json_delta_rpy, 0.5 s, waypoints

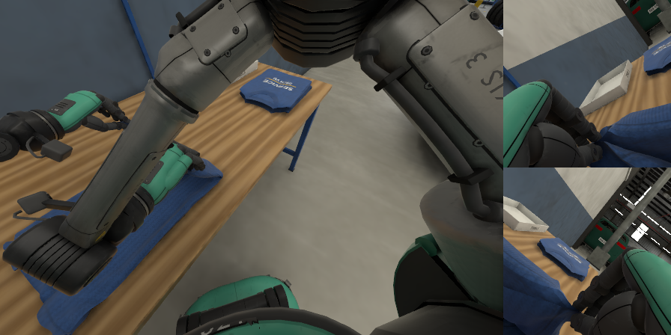R 413 46 159, 51 -33 -79, 67 -43 61, 0, tips 16 32 123, 21 46 124, 4 44 124, -13 47 121, -28 49 109. L 599 199 161, 51 -33 -79, -66 43 -61, 0, tips 15 -35 125, 21 -48 125, 3 -48 126, -13 -47 122, -28 -49 110. Base. Head -15 42. Camera 153 -22 447, 59 -19 -78, -26 -97 4

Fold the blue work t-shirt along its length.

{"right": {"position": {"x": 0.0, "y": -0.1, "z": 0.0}, "thumb": {"thumb_x": 3.9, "thumb_y": 37.9, "thumb_z": -19.9}, "index": {"index_x": -3.9, "index_y": -21.9, "index_z": -12.2}, "middle": {"middle_x": 1.0, "middle_y": -8.3, "middle_z": -5.2}, "ring": {"ring_x": 0.1, "ring_y": 0.2, "ring_z": -0.3}, "little": {"little_x": 0.5, "little_y": 0.6, "little_z": 0.0}}, "left": {"position": {"x": 0.0, "y": 0.1, "z": 0.0}, "thumb": {"thumb_x": 5.9, "thumb_y": -44.0, "thumb_z": -24.2}, "index": {"index_x": -3.2, "index_y": 23.6, "index_z": -12.6}, "middle": {"middle_x": 1.5, "middle_y": 12.3, "middle_z": -7.4}, "ring": {"ring_x": 0.0, "ring_y": -0.5, "ring_z": 0.0}}, "base": {"forward": -52.5, "left": 58.4, "turn_left": 0.0}}
